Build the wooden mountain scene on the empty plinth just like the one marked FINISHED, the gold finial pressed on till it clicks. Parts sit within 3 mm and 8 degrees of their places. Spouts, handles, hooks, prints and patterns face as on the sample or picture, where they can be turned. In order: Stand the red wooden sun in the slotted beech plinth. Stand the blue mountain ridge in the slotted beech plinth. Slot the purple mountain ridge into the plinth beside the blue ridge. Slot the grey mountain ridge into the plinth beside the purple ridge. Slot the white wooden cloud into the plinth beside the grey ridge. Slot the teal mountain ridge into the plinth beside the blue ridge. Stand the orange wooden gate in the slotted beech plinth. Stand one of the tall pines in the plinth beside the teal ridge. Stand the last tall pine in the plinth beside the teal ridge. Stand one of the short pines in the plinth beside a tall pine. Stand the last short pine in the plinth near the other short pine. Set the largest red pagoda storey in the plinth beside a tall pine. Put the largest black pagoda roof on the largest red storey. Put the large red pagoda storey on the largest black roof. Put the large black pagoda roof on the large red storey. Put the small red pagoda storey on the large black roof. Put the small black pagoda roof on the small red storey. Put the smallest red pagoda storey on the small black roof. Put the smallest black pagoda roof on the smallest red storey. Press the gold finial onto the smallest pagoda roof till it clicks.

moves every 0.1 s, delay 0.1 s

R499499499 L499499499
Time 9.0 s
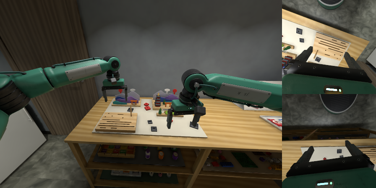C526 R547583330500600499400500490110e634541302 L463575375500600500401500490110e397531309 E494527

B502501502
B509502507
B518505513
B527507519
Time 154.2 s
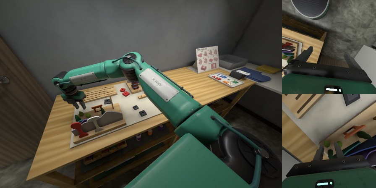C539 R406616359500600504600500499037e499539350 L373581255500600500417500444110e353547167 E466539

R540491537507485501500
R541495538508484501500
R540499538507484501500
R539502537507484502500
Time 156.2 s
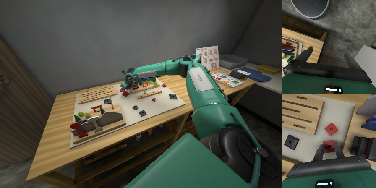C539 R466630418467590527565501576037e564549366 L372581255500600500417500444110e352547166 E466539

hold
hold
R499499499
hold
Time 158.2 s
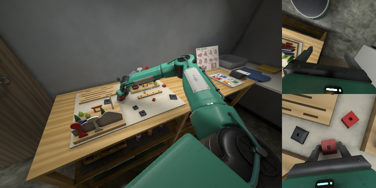C539 R458638403467591527564501577063e558550366 L372581255500600500417500444110e352547166 E466539

hold
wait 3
R501499500500500500472
hold
hold
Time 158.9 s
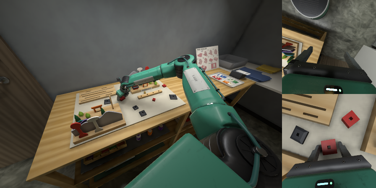C539 R458638403467591527564501577049e558550366 L372581255500600500417500444110e352547166 E466539

R500499499
hold
hold
hold
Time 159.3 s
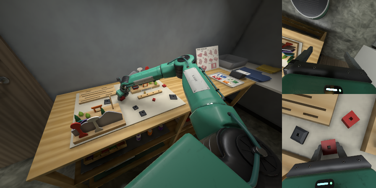C539 R458638403467591527564501577047e558550366 L372581255500600500417500444110e352547166 E466539

R501493499500499500500
R501486498
R500474495500496500500
R498463491500493500500
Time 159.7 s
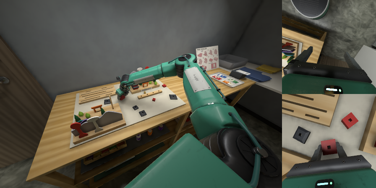C539 R458633402466591526561500579047e560548366 L372581255500600500417500444110e352547166 E466539

R497456485500488500500e510482496
R495453480500482500500
R493453475500477500500
R492457471499475500500
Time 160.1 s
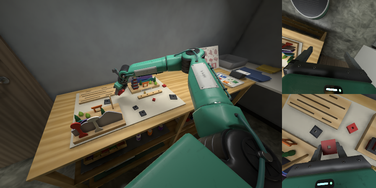C539 R456613395461591517540500592047e565541364 L372581255500600500417500444110e352547166 E466539

R492461469499473500500
R493465469500472500500
R493470468500472500500
R493476468500472500500e494497500
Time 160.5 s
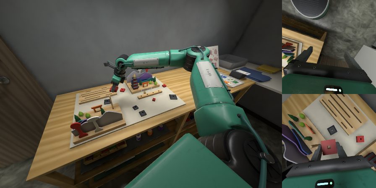C539 R452598381458591499499500600047e566539364 L372581255500600500417500444110e352547166 E466539

R494484470499473500500e491499501
R495491472499476500500
R496502478500482501500
R498511485500487501500
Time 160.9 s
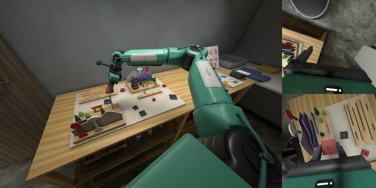C539 R449594370460590484465501594047e563539364 L372581255500600500417500444110e352547166 E466539

R500512492500492500500
R500509497
R501504499
R501501499
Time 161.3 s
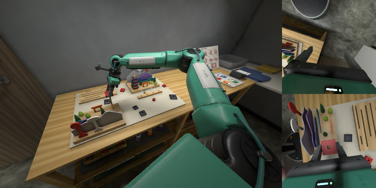C539 R449598367461590481458501591047e562542365 L372581255500600500417500444110e352547166 E466539

hold
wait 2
R501500500
R501502500
R501503500
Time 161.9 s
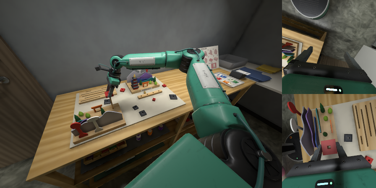C539 R449598367461590482458501591047e562542365 L372581255500600500417500444110e352547166 E466539

R501503500
R502503500
R502502499
R501502499
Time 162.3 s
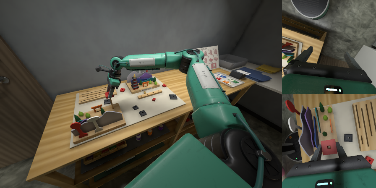C539 R449600368461590482458501591047e562543365 L372581255500600500417500444110e352547166 E466539

R501503499
R501503500
R501502500
R501501499
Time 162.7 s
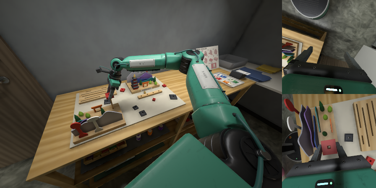C539 R449602368461590482458501591047e562543365 L372581255500600500417500444110e352547166 E466539

R501500499
hold
hold
hold
R501504499
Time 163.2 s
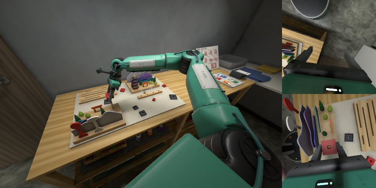C539 R449602368461590482458501591047e562543365 L372581255500600500417500444110e352547166 E466539

R501510499
R501516500
R501520500
R501523499e495509502
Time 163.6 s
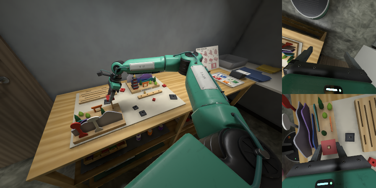C539 R449609368461590481458501591047e561547366 L372581255500600500417500444110e352547166 E466539

R501523499e497506501
R501522500e497508501
R501522500
R501522500
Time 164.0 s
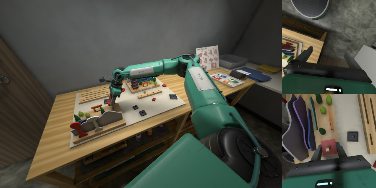C539 R449619368461590481458501591047e560549366 L372581255500600500417500444110e352547166 E466539

R501522499
R501522499
R501520500
R501515500
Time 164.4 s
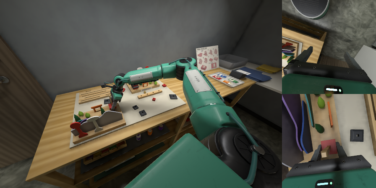C539 R449628367461590481458501591047e559554367 L372581255500600500417500444110e352547166 E466539

R501508499
R501503499
hold
hold
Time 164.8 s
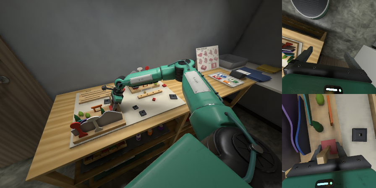C539 R449631367461590482458501591047e559555367 L372581255500600500417500444110e352547166 E466539

hold
hold
R501500500
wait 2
R502500500500500500527
hold
R501499500
hold
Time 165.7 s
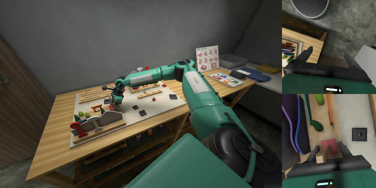C539 R449631368461590481458501591074e559556367 L372581255500600500417500444110e352547166 E466539

hold
hold
R501494499
R501486499
R501473500
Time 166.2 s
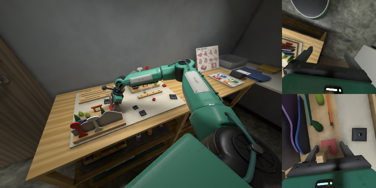C539 R449629367461590481458501591074e559554366 L372581255500600500417500444110e352547166 E466539

R501463499e501484499
R501454499e503480498
R501450499e503478497
R501452499e501481497
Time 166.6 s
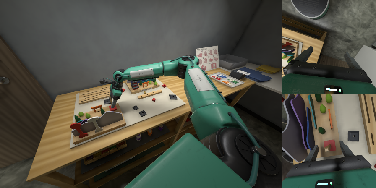C539 R449614368461590482458501591074e561547366 L372581255500600500417500444110e352547166 E466539

R500455499e500482497
R501463500
R501471499
R501480499
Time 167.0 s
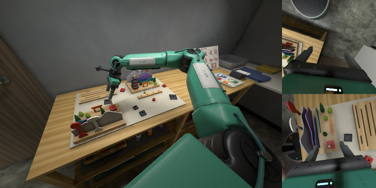C539 R449596368461590482458501591074e562540364 L372581255500600500417500444110e352547166 E466539

R501488499
R501494500
hold
hold
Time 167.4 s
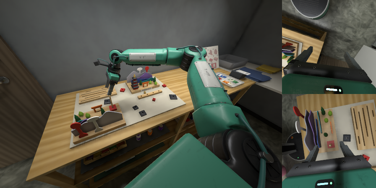C539 R449591368461590481458501591074e562539364 L372581255500600500417500444110e352547166 E466539

hold
B502496495
B508486483
B516472467
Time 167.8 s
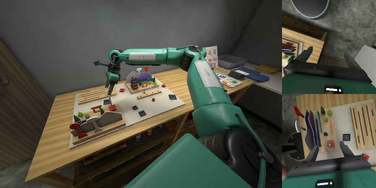C538 R449591368462591482458500591074e563539366 L373582256500600501417501444110e353547168 E466539

B521462456
B521459453
R502499499 B519464458
B513476471
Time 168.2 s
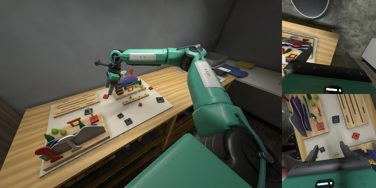C539 R449592367461590481458501591074e562539362 L372581255500600499417500444110e351547165 E466539

R498496493501500500500 B505491488
hold
hold
hold
